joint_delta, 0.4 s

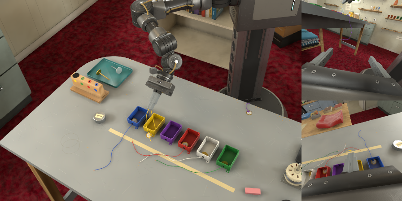R joints 92 81 -96 109 -51 -51 -42, 555 -634 991, 68 -51 -53, -60 -80 0, 0. L joints 52 38 -98 69 -9 60 -143, 474 137 744, -14 -98 -13, -99 14 -3, 110. Torso joints 697. Camera 1514 -609 2062, -68 -2 -73, 7 99 -8

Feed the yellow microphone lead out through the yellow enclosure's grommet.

R506473508468455526528500 L500499500497500502500500
